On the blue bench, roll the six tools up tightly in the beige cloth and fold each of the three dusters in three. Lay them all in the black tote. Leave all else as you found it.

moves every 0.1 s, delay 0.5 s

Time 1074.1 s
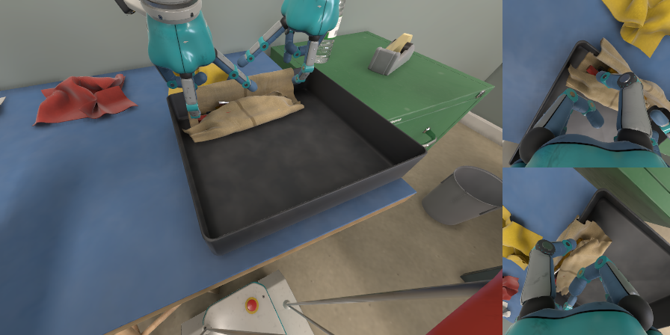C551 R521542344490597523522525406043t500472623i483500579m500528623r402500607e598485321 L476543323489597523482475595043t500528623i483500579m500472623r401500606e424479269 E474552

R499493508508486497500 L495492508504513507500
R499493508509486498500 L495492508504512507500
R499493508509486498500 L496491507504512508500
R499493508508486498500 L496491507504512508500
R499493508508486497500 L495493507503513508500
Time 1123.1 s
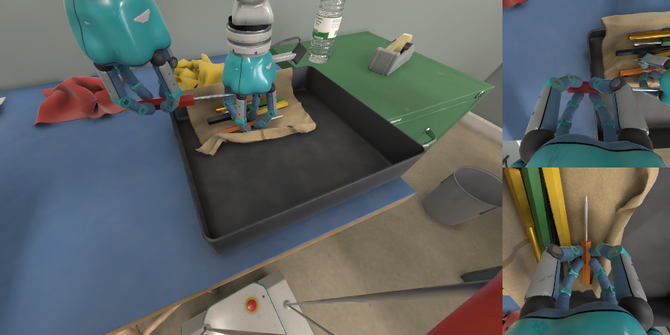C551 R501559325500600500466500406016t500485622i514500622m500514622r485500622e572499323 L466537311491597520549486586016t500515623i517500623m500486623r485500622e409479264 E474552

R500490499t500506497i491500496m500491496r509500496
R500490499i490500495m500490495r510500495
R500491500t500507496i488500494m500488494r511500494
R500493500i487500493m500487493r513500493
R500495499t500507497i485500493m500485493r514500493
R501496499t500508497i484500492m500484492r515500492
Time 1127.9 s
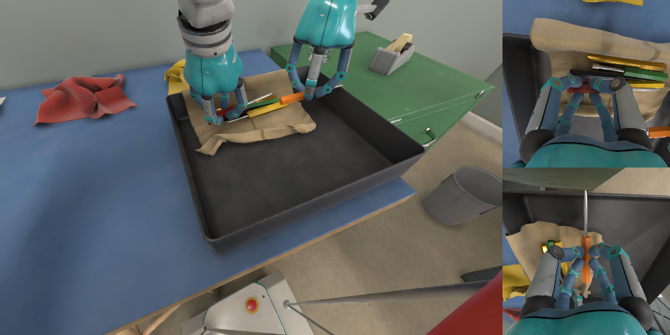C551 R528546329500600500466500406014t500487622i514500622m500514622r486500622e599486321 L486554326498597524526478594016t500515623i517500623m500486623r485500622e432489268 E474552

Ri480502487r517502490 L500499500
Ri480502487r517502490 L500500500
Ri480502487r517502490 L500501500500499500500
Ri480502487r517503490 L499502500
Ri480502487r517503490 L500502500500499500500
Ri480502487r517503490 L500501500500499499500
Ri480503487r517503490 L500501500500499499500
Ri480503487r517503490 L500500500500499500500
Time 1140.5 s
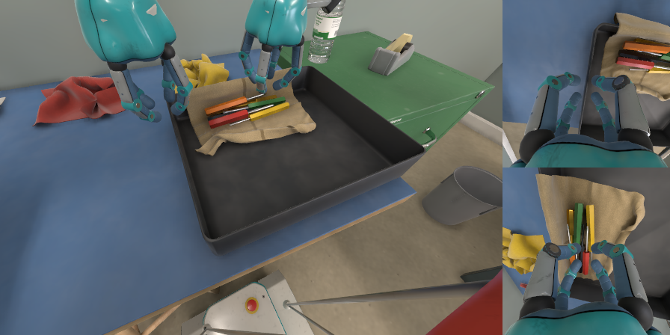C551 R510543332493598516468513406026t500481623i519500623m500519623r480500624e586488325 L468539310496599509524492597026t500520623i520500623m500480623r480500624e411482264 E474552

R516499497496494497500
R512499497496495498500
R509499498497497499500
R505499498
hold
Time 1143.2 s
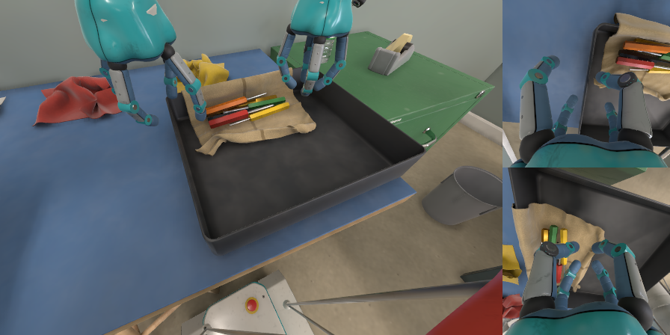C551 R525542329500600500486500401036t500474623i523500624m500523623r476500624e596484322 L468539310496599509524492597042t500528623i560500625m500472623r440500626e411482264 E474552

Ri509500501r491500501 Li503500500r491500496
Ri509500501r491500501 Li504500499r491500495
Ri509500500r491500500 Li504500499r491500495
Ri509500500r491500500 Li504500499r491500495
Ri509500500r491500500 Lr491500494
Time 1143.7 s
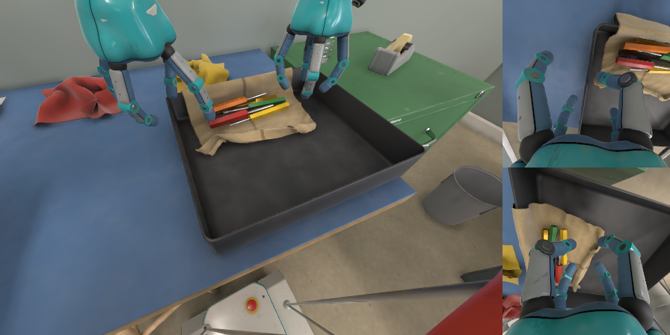C551 R525542329500600500486500401043t500472623i533500626m500528623r466500626e596484322 L468539310496599509524492597042t500528623i566500624m500472623r427500622e411482264 E474552

Ri509500499r491500499 Li502500498r491500494
Ri509500499r491500499 Li491500503r492500494
Ri509500499r491500499 Li490500503r493500494
Ri508500499r491500499 Li490500503r495500495
Ri507500499r491500498 Li490500503
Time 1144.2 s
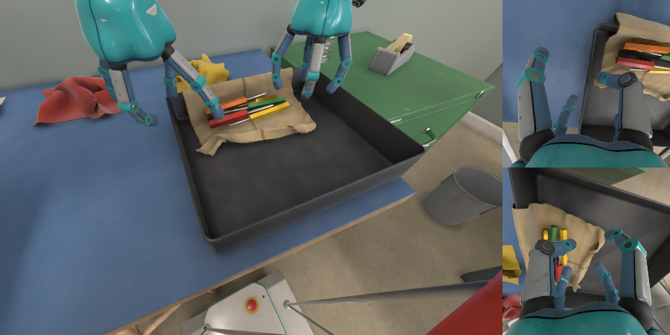C551 R525542329500600500486500401043t500472623i546500627m500528623r453500627e596484322 L468539310496599509524492597042t500528623i572500623m500472623r414500615e411482264 E474552

Ri506500499r491500498 Li490500502r498500498
Rr491500497 Li490500502
Ri504500499r491500497 Li490500501
Ri503500500r492500497 Li490500501
Ri503500500r492500497 Li490500501
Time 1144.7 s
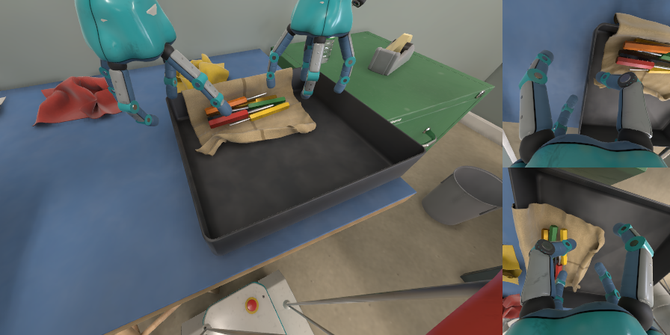C551 R525542329500600500486500401043t500472623i559500625m500528623r440500626e596484322 L468539310496599509524492597042t500528623i563500626m500472623r404500608e411482264 E474552

Ri502500500r492500496 Li490500500
Ri503500499r492500496 Li490500500
Ri503500499r492500496 Li490500499
Ri501500499r492500496 Li490500499
Ri491500502r492500495 Li490500499
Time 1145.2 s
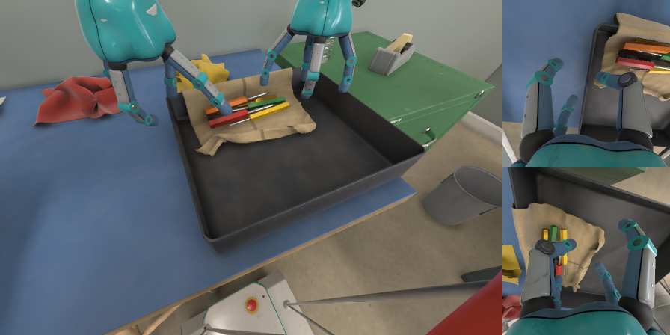C551 R525542329500600500486500401043t500472623i565500625m500528623r428500622e596484322 L468539310496599509524492597042t500528623i548500628m500472623r404500608e411482264 E474552

Ri491500502r492500495 Li490500498
Ri491500502r493500495 Li490500498
Ri491500501r494500495 Li490500498
Ri491500501r495500496 Li491500497
Ri491500501 Li491500497
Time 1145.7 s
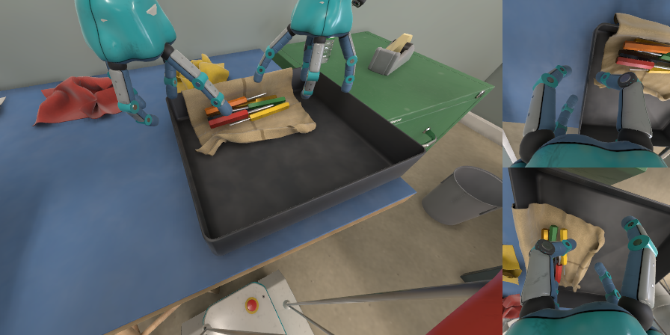C551 R525542329500600500486500401043t500472623i568500624m500528623r416500616e596484322 L468539310496599509524492597042t500528623i534500628m500472623r404500608e411482264 E474552

Ri491500501 Li491500497
Ri491500500 Li491500496
Ri491500500r498500498 Li491500496
Ri491500500 Li491500496
Ri491500499 Li492500495
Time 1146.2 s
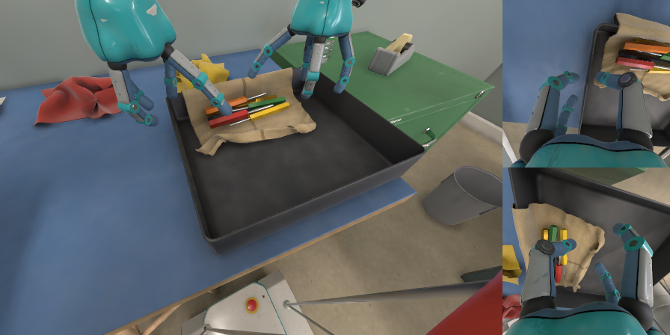C551 R525542329500600500486500401043t500472623i554500626m500528623r408500610e596484322 L468539310496599509524492597042t500528623i520500625m500472623r404500608e411482264 E474552

Ri491500499r498500498 Li492500495
R500498499500499500500i491500499 Li492500495
R501499499500497500500i492500498r498500498 L503500499500497500500i492500495
R502500497500494500500i492500498 L506501498499493499500i493500494
R504500496500490500500i492500498r498500498 L510502497498488498500i493500494
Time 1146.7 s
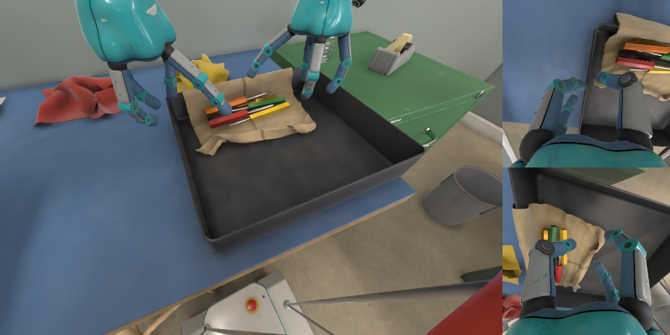C551 R525542329500600500486500401043t500472623i541500627m500528623r407500610e596484322 L468539310496599509524492597042t500528623i507500620m500472623r404500608e411482264 E474552

R504500495500487500500i492500498r498500499 L512502496498485498500i493500494
R504501495500486500500i492500497 L512502496497484498500i493500494
R504501495500486500500i492500497 L512502496497483498500i494500493
R504501495500486500500i492500497r497500498 L512503496498484498500i494500493
R504502495500486500500i492500497r497500498 L512503497498484498500i494500493
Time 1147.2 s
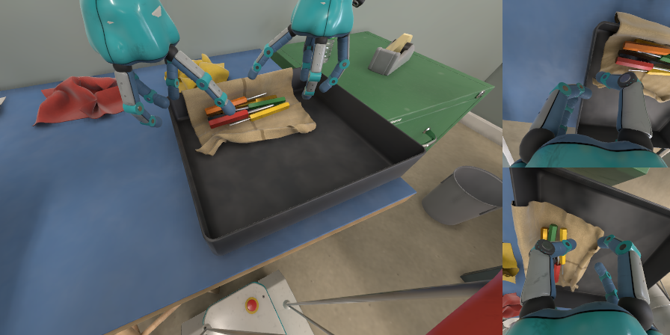C551 R525543329500600500493500400043t500472623i529500624m500528623r408500611e597483322 L470539310497600508517493598042t500528623i496500612m500472623r404500608e413483265 E474552

R504502495500486500500i493500497r497500498 L511504497498484498500i495500493
R504503494500486500500i493500496r498500498 L510505497499484499500i496500494
R503504494500487500500i493500496 L509506498500483499500i497500495e509511499
R502504495500487500500i493500496 L509508499500484500500i498500496
R502505491499485500500i493500496 L506507503500483500500i499500496r497500498
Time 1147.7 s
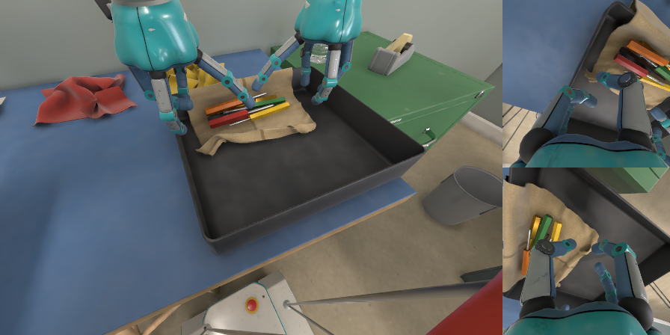C551 R528544326500600500522500403043t500472623i516500620m500528623r404500608e599483322 L477542308499600502482498598042t500528623i486500601m500472623r404500608e418487266 E474552

R502505488499485500500i493500496r495500496 L503506506501482500500r497500498
R502505486498485500500i494500495r493500495 L499504509501483501500i500500497r496500497
R502504484497485500500i494500495r493500494 L495502511501484502500i500500497r495500496
Ri494500495r493500495 L492501512501485502500i500500497
Ri494500495r492500495 Li500500497r495500495
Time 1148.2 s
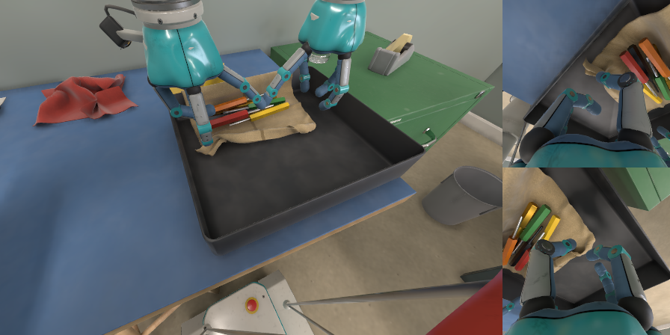C551 R529546326501600501541501409043t500472623i507500615m500528623r409500612e600483321 L483546305501600499460501592042t500528623i482500595m500472623r406500609e423492265 E474552

Ri494500495r492500495 Li500500497r497500497
Ri495500495r492500495 Li500500497
Ri495500494 Li500500497r494500495
R503501484497490499500i495500494r492500495 L489498513501489502500i500500497
R503501484497493499500i495500494 L488497513502492502500i500500497
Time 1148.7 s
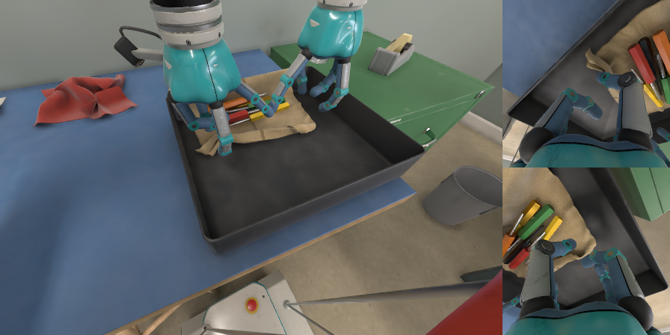C551 R529547327500600502546502411043t500472623i498500609m500528623r417500617e600483321 L486548304502600499453502588042t500528623i482500590m500472623r407500611e425493265 E474552

R504502485496497499500i495500494r492500495 L488497512502495502500i500500497r496500496
R504502486496500499500i496500494 L489497511501498502500i500500497r497500497
R503501488497502500500i496500494 L490497510501501502500i501500497r497500497
R502500489498504500500i496500494r495500496 L491497509501503502500i501500497r496500496
R502500488498504499500i496500494r495500496 L492498509501503501500i501500497r496500496
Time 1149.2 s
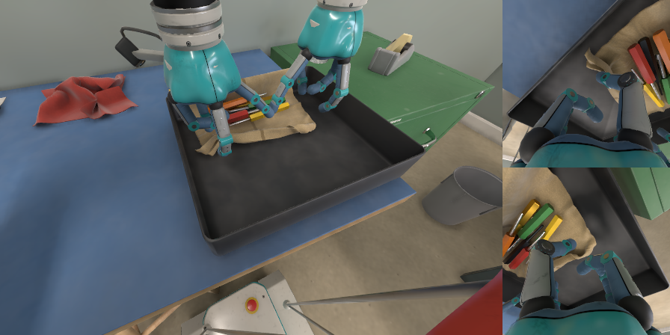C551 R529547326500600502544502410043t500472623i490500600m500528623r416500618e600483321 L485548304501600500456501590042t500528623i482500585m500472623r407500611e425493265 E474552

R502501488499504499500i497500494r495500496 L494498510500502500500
R502501489499503500500i498500495r494500495 L494498509500501500500
R501501490499501500500i499500496r494500495 L495498508501500500500
R501500491499499500500i499500496r494500495
Rr493500494
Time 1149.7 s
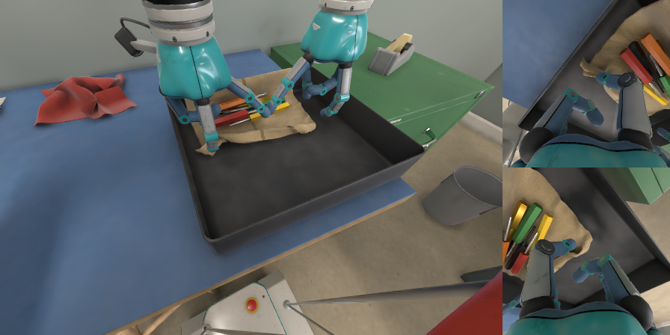C551 R530548323501600499529498404043t500472623i484500591m500528623r412500615e601484320 L482548307499600501470499595042t500528623i483500580m500472623r405500609e424491266 E474552

Ri500500497r493500494
Ri500500497
hold
Ri500500498
Ri501500498
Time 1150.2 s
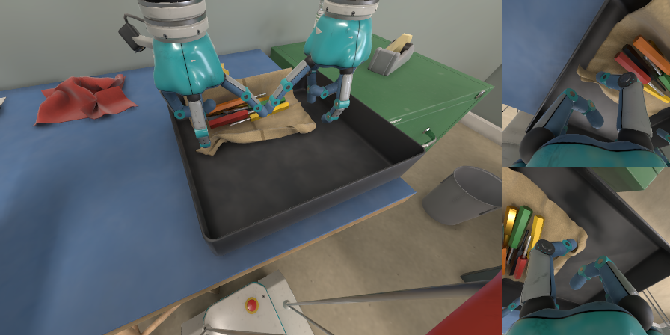C551 R531549321501600499521499402043t500472623i482500585m500528623r409500612e602485320 L481548309499600501476499597042t500528623i483500579m500472623r404500608e423490266 E474552

Ri501500498
Ri501500498
hold
Ri500500499
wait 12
R503499496499497501500 L498498504500498501500
R507499499500498501500 L499498504500501500500
R508501504501500501500 L500501502500503500500
R506502508501503501500 L501504500500504500500
R501503509500504501500 L503506498500504500500
R497503506500503500500 L503505498500503500500
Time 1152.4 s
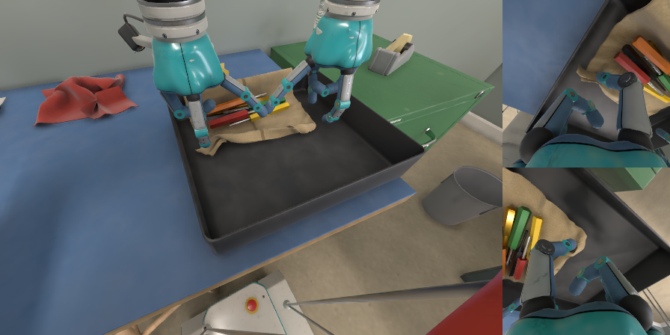C551 R531549321501600498520498402043t500472623i483500579m500528623r407500611e602485319 L481548309499600501477499597042t500528623i483500579m500472623r404500608e423490266 E474552

R497501502 L502502498500502500500
L501500499
hold
hold
hold
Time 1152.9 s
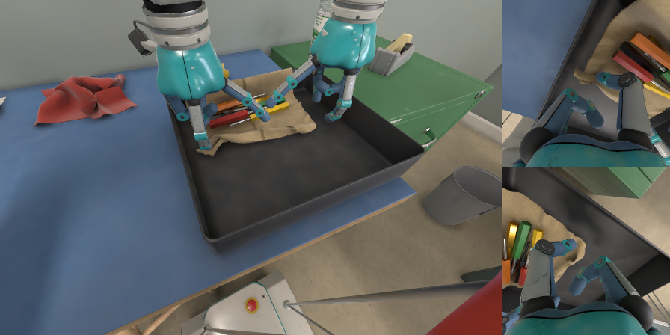C551 R533551325500600499515499401043t500472623i483500579m500528623r402500607e604485318 L482551309500600501484499599042t500528623i483500579m500472623r403500607e424491266 E474552

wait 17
R497501500500502500500 L501500498500501500500
R493503500501503500500 L501503498
R491505499501503500500 L501505497499502500500
R491507497501502500500 L502506497499503500500
R494507497 L502505497
R496505498 L501503497500501500500
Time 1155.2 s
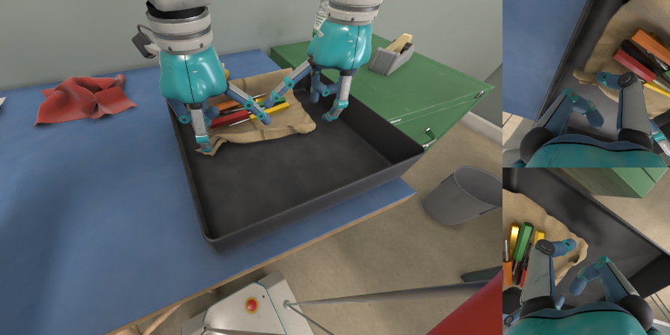C551 R533551325500600499515499401043t500472623i483500579m500528623r402500607e603485319 L482551309500600501485499599042t500528623i483500579m500472623r403500607e424491266 E474552

L501501498
R500499499
hold
R500499499
hold
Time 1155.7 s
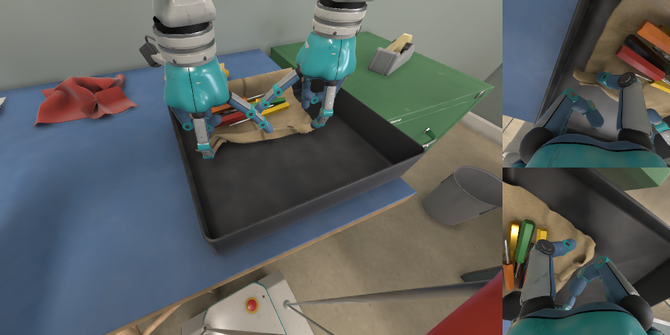C551 R529555324500600500511500401043t500472623i483500579m500528623r402500607e599489320 L483554308500600500489500599042t500528623i483500579m500472623r403500607e425493265 E474552

R500502499
R500504499
R500507500
R501508500
R501507499
R500504499
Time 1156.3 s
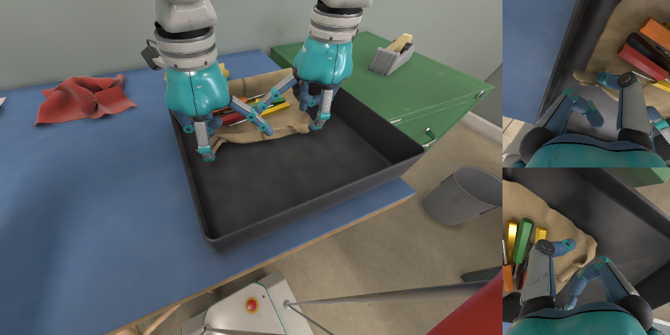C551 R528556324500600500511500401043t500472623i483500579m500528623r402500607e599490320 L483555308500600500489500599042t500528623i483500579m500472623r403500607e425493265 E474552

R500502499500501500500
hold
hold
hold
Rt500505502m500497501
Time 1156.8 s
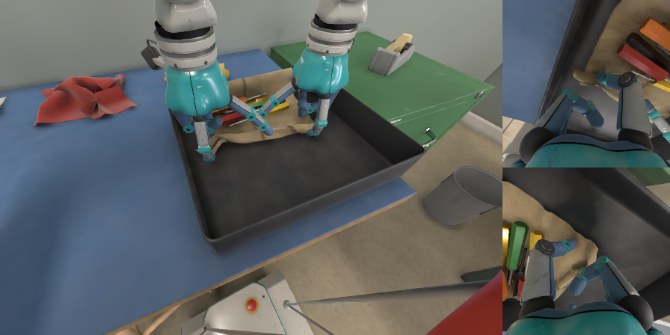C551 R528560324500600500511500401043t500472623i483500579m500528623r402500607e598492319 L483555308500600500489500599042t500528623i483500579m500472623r403500607e425493265 E474552

hold
Rt500506501m500497501
Rt500506501m500497501
Rm500497501
Rt500507500m500496501
Rt500509499
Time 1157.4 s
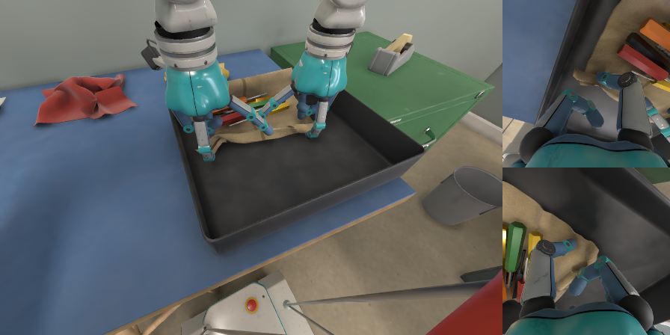C551 R528560325500600501510501401040t500473625i483500579m500527624r402500607e598492319 L483555308500600500489500599042t500528623i483500579m500472623r403500607e425493265 E474552

Rt500510498m500496500
Rt500511498m500495500
Rt500511497m500495499
Rt500511497m500494499
R501501497t500511496m500494498
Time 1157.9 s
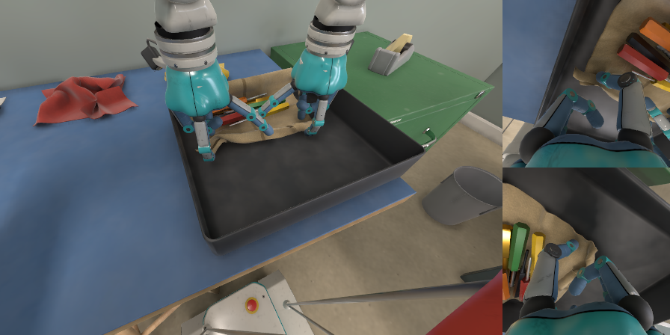C551 R528559325500600502510502401033t500476627i483500579m500522625r402500607e598491319 L483555308500600500489500599042t500528623i483500579m500472623r403500607e425493265 E474552

Rt500510496m500494498
Rt500508497m500494498
Rm500494499
Rt500504497m500494498
Rt500502498m500494498
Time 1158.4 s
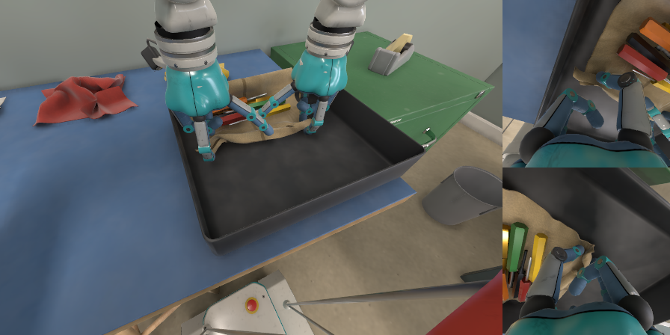C551 R528560324500600501510501401012t500490624i483500579m500516624r402500607e598492319 L483555308500600500489500599042t500528623i483500579m500472623r403500607e425493265 E474552

R500498499m500494497
R500496499t500503498m500494498
R500492500m500494498
R501489500m500494497
R501488500m500493497
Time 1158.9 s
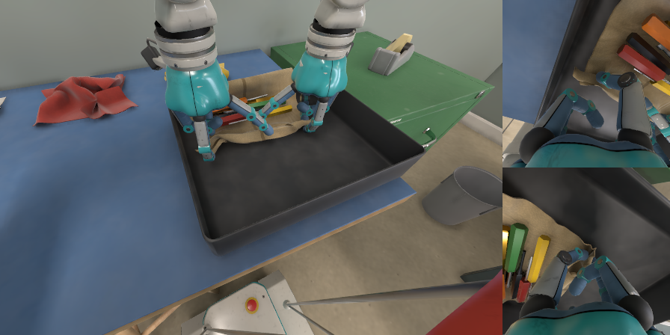C551 R528560324500600500510500401001t500496621i483500579m500510623r402500607e598492319 L483555308500600500489500599042t500528623i483500579m500472623r403500607e425493265 E474552

R501489501
R500490502
R500491501
R500494500
hold
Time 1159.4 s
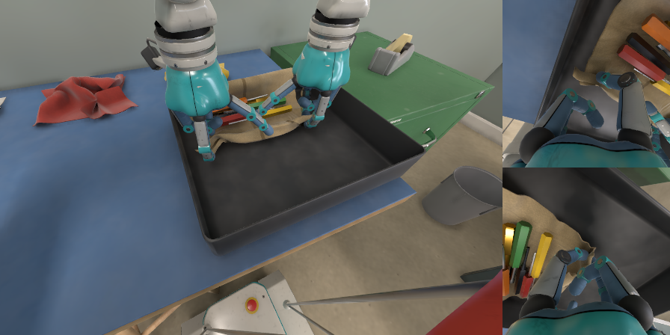C551 R528556324500600500510500401000t500495621i483500579m500509623r402500607e599490319 L483555308500600500489500599042t500528623i483500579m500472623r403500607e425493265 E474552

hold
hold
L500500500500498500500
L499501500500495500500
L499503500500491500500
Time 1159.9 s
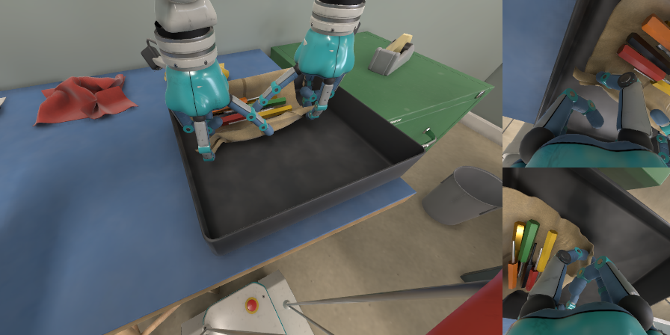C551 R528553325500600500510500401000t500495621i483500579m500508623r402500607e599488320 L483555308500600500489500599042t500528623i483500579m500472623r403500607e425493265 E474552

L499504501500490500500
L500505501501493500500
L500506500501496500500
L500505499
L500503499
R501498500 L501501499
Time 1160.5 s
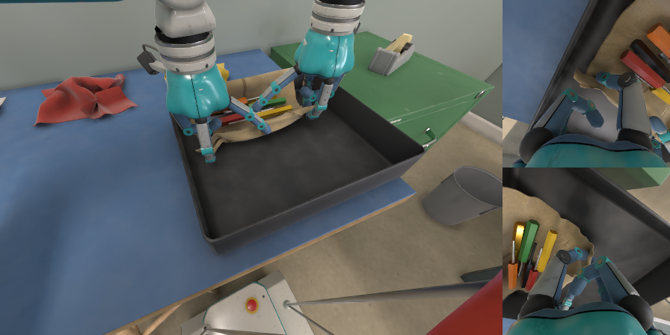C551 R528553325500600500510500401000t500495621i483500579m500508623r402500607e599488320 L482557308500600499476501597042t500528623i483500579m500472623r403500607e426494265 E474552

L501500499
hold
Lm500499500
R500499499 Lm500498500
L501499498
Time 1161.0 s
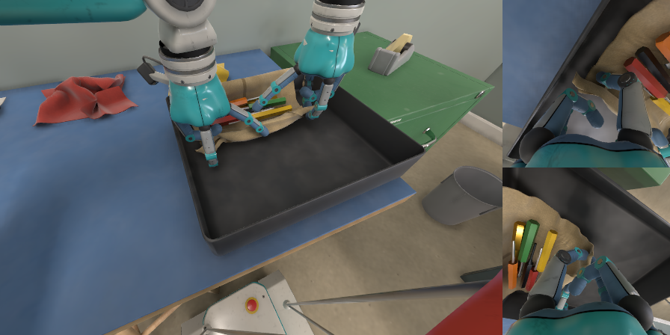C551 R528553325500600500510500401000t500495621i483500579m500508623r402500607e599488320 L482559308500600500474500597042t500528623i483500579m500472623r403500607e426495264 E474552

L502499495
L503499493
L504499492m500499501
L504499492
L503499492m500500501
L502499494m500500501
L502499496m500499501
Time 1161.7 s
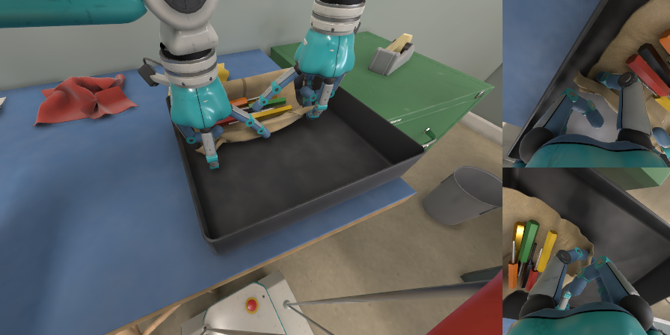C551 R528553325500600500510500401000t500495621i483500579m500508623r402500607e599488320 L483559307500600500474500597043t500528623i483500579m500471623r403500607e426496264 E474552

L501499497m500498501
L501499498m500496500
Lm500495500
Lm500495500
Lm500495500
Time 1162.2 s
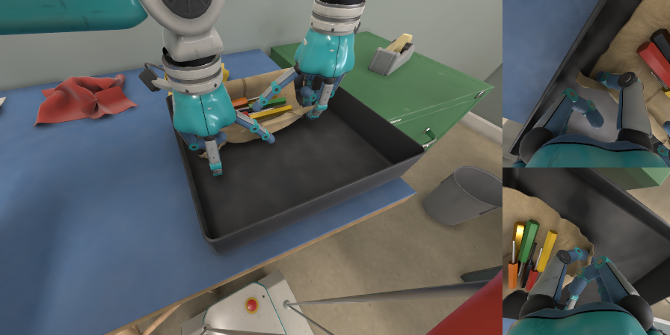C551 R528553325500600500510500401000t500495621i483500579m500508623r402500607e599488320 L484559304500600500474500597041t500528623i483500579m500473623r403500607e425496264 E474552

L501499498m500497500
L502499496m500500499
L503499494m500504500
L503499493
L503499494
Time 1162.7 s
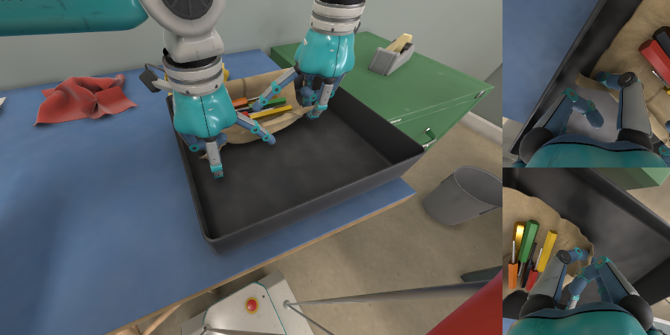C551 R528553325500600500510500401000t500495621i483500579m500508623r402500607e599488320 L484559303500600500474500597046t500528623i483500579m500469623r403500607e425496264 E474552

L502499495m500501500
hold
hold
hold
hold
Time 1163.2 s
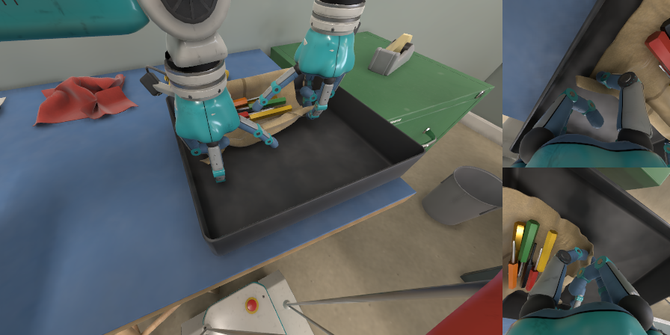C551 R528553325500600500510500401000t500495621i483500579m500508623r402500607e599488320 L486559301500600500474500597042t500528623i483500579m500472623r403500607e425497263 E474552

L500500501
L500500503
hold
L500500501500500500500
Lm500503501
Lm500504501
Lt500494501m500502500
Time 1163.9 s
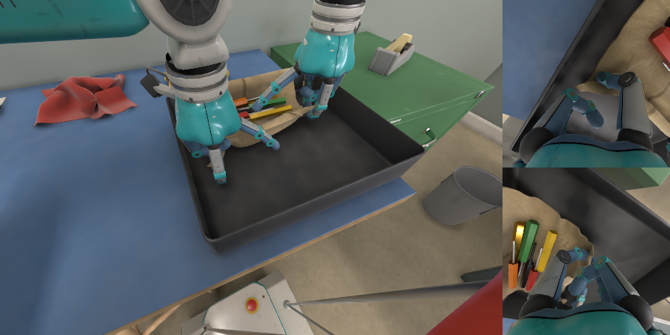C551 R528553325500600500510500401000t500495621i483500579m500508623r402500607e599488320 L486559300500600500474500597043t500527623i483500579m500471623r403500607e425497263 E474552

hold
Lt500494501m500504501
Lt500493501
Lt500493501
hold
Lt500491499m500502500
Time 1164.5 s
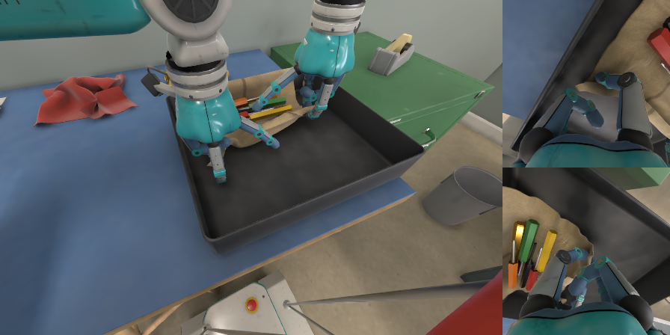C551 R528553325500600500510500401000t500495621i483500579m500508623r402500607e599488320 L486559301500600499474501597041t500525623i483500579m500471624r403500607e425497264 E474552

Lt500489498
Lt500489497
Lt500488496
Lt500488496
L501502497t500488496
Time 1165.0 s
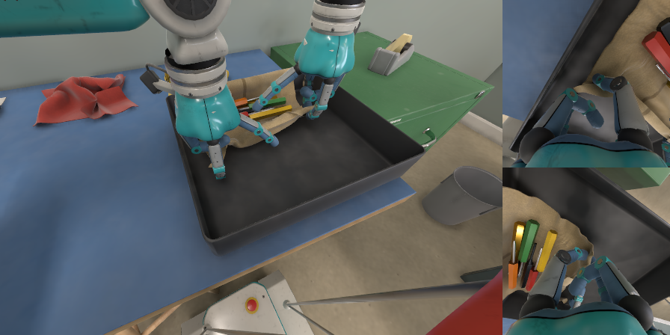C551 R528553325500600500510500401000t500495621i483500579m500508623r402500607e599488320 L485559302500600501474499597033t500521626i483500579m500475625r403500607e425496264 E474552

hold
Lt500496498
hold
Lt500498499
L500498499t500498498
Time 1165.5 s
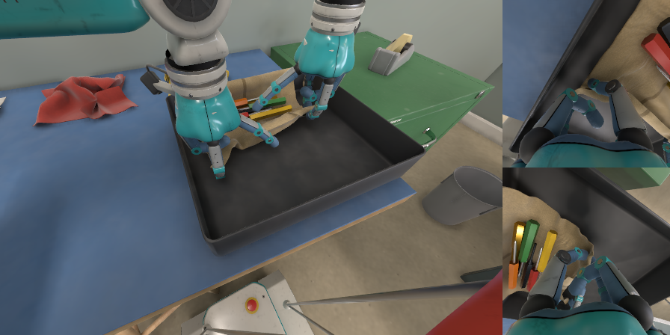C551 R528553325500600500510500401000t500495621i483500579m500508623r402500607e599488320 L486559301500600500474500597016t500508623i483500579m500478624r403500607e425497263 E474552

L500495499
L500492501m500500501
L500489502t500499498
L499489502t500499498m500501500
L499490502t500498498
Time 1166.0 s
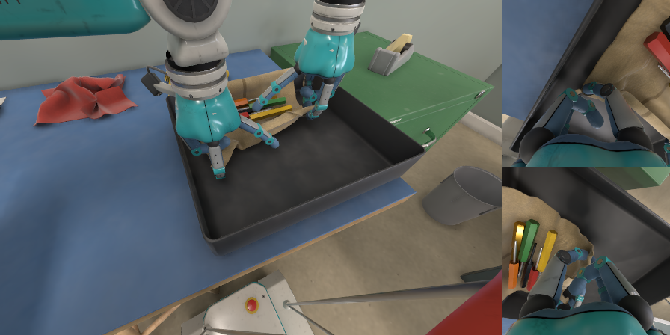C551 R528553325500600500510500401000t500495621i483500579m500508623r402500607e599488320 L486559301500600500474500597010t500501619i483500579m500477624r403500607e425497264 E474552

L499492501
L500494500
L500496500
hold
hold
